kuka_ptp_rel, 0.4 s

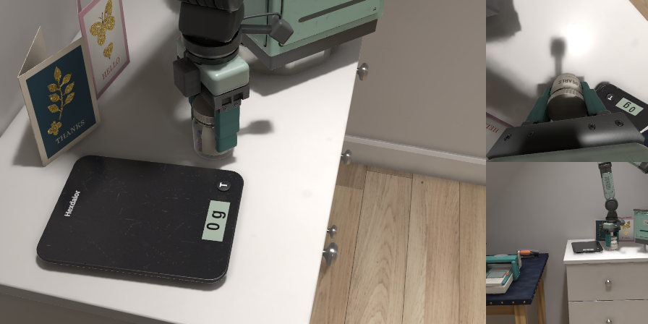R joints -43 50 0 139 3 -8 41, 212 170 38, 0 0 -100, 0 100 0, 54. Camera 516 720 608, -38 -59 -71, -85 52 2

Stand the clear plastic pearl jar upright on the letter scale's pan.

PTP_REL {A1 1.34, A2 -7.83, A3 -0.61, A4 -2.49, A5 -0.58, A6 10.30, A7 -1.19}
GRIP(47.8)
